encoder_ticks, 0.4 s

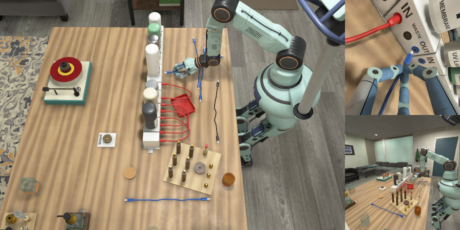R joints 20 50 126 -16 -57 61, 507 -142 46, 80 -6 -60, 23 -88 41, 0, tips 0 -6 144, 5 4 143, -7 9 146. Torso joints 285. Base. Camera 505 965 1469, 1 -50 -87, -100 -1 0
2274,2620,3485,1864,1395,2742,0,0,-6,144,5,4,143,-7,9,146,285,0,0,2048

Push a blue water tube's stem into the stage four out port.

2248,2612,3490,1935,1406,2751,0,0,5,137,-1,-1,139,7,-4,134,285,0,0,2048
